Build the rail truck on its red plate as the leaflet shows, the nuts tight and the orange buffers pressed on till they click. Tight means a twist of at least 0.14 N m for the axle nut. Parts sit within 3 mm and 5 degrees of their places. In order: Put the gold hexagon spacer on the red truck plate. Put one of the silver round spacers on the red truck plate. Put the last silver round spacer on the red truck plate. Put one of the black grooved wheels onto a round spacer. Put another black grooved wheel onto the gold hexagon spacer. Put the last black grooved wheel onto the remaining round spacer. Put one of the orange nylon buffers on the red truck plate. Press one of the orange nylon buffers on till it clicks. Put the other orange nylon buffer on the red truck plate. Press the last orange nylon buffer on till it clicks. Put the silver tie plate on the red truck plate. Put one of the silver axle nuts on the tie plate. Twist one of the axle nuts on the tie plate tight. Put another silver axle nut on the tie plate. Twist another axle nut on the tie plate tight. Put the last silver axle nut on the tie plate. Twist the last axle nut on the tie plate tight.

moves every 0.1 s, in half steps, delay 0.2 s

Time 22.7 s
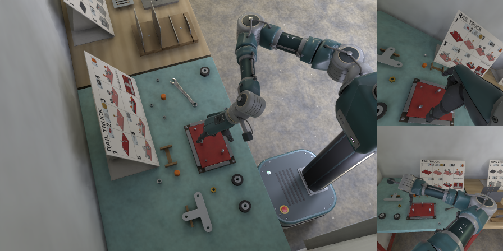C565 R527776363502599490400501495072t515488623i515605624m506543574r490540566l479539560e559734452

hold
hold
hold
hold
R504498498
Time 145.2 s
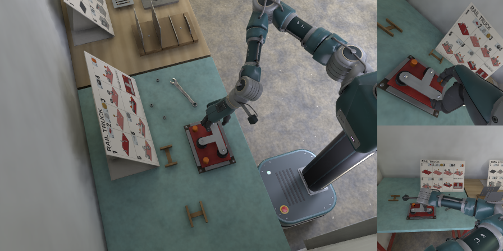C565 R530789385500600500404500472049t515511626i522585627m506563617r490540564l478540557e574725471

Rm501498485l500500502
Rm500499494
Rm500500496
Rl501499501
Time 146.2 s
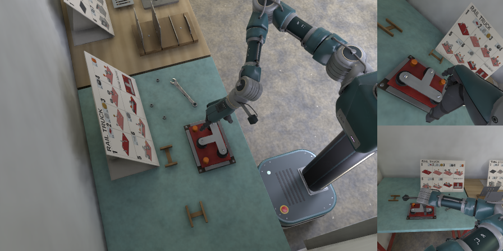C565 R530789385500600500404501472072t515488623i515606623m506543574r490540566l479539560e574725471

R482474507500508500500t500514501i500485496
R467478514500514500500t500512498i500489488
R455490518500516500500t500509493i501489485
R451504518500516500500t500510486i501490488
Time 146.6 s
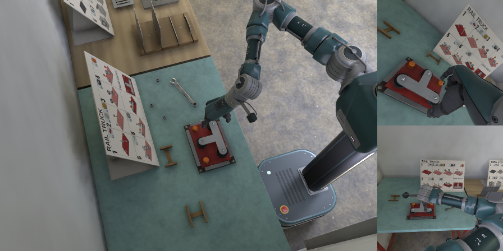C565 R527784386501600500403501476050t515501625i515587621m506543574r490540566l479539560e573723471

R451512518500516502500t501510484i501490494e490496492
R451516518500516502500t501511489i501490499e492498490
R451516518500516502500t501512495i500495500
R453518518500516500500t501511498i501495500
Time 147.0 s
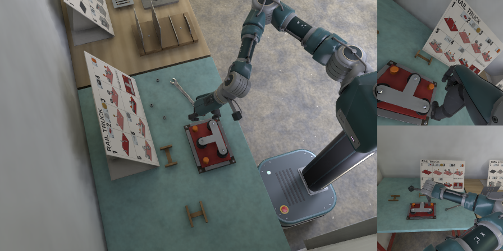C565 R516786390500600500401500488029t516514609i516573608m506543574r490540566l479539560e571723469

R453520518500516500500t500501499i500499499
R451520518500516502500t500501499i501495498m500500498r500500498l500500498
R451518520500516502500t500499500i500499500m500501500r500501500l500501500
R453518520500516502500t501503500m500500501r500500501l500500501
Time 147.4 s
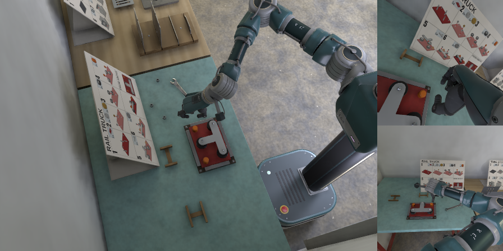C565 R505790395501600500400501500017t517523606i517568607m506543574r490540566l479539560e569725466

R453518518500518502500t500501500i500500501m500500501r500500501l500500501
R451518518500518500500t501505498i501494498m500500499r500500498l500500499
R451520518500516500500t500502500i500500501m500501500r500500499l500500499
R453520518500516502500t500502500i500499500m500501500e481506475
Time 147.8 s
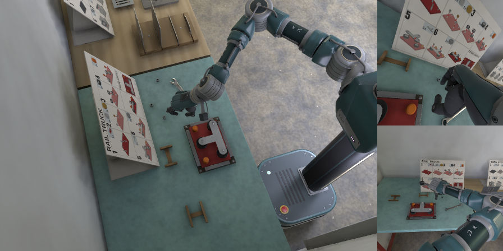C565 R494794399500600500401500512015t517525606i518566608m506543574r490540566l479539560e565727462

R457524518500516502500t500500501i499503501m500500501r500500501l500500501e479506471
R459526516500516502500
R467530514
R476530509
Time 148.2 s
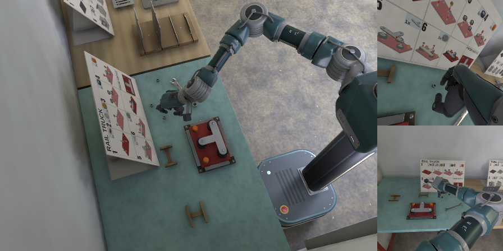C565 R483800403500600500403501524012t517528606i517565608m506544574r490540566l478539559e561728457

R488524505
R496518502
R500508500
R502502498
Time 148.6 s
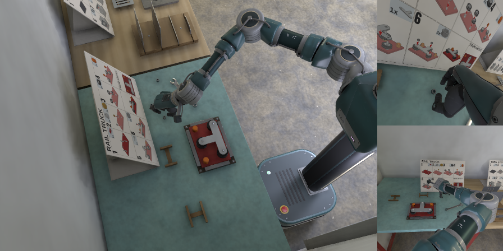C565 R478806405500600500404500526013t517527606i517566608m506544574r490540566l478539560e560731454

hold
hold
hold
R504504498500502500500
R504508498
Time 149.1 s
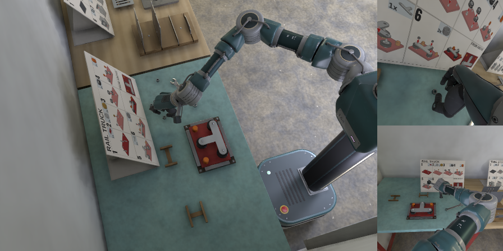C565 R478807405500600500404500526013t517527606i517566608m506544574r490540566l478539560e560731454

R504510498500504500500
R502510498
R502510498502502500500
R504508498500502500500
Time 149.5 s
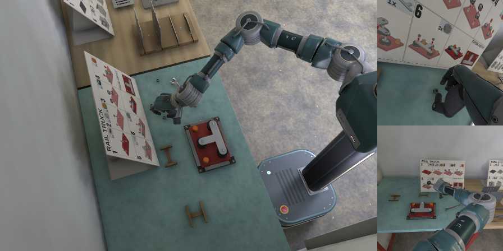C565 R478809405500600500404500528013t517527606i517566608m506544574r490540566l478539560e559733453

R504508498500502500500
R504508500
R502510500
R502510500
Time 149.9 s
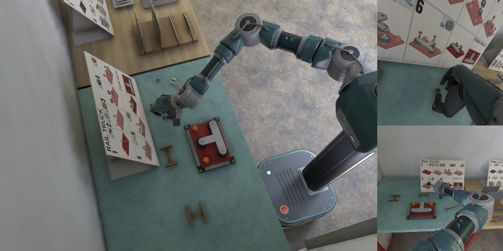C565 R478811405500600500404500530013t517527606i517566608m506544574r490540566l478539560e559734452

R502508498
hold
R502502498
hold
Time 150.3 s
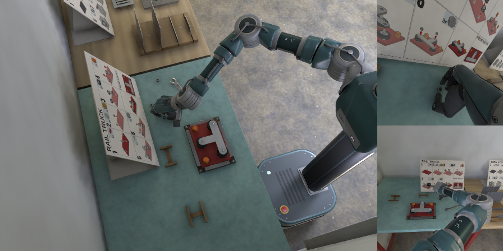C565 R478813405500600500404500530013t517527606i517566608m506544574r490540566l478539560e559735452

R504502498
hold
R504502498
R502502500
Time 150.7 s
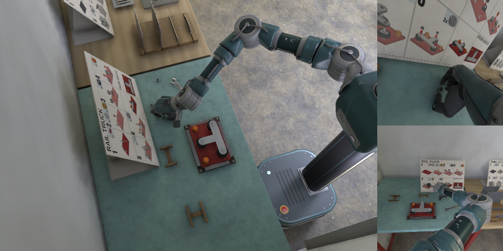C565 R478814405500600500404500530013t517527606i517566608m506544574r490540566l478539560e559735452

R502504500
hold
R502498498i500501501
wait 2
Ri500502501
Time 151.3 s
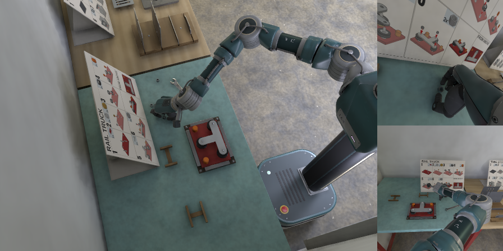C565 R478814405500600500404500530013t517527606i517566607m506544574r490540566l478539560e559735452

hold
Ri499502501
R504500500t500504500i500497500
Rt500505500i500495500
hold
Ri500495500
Ri500495500
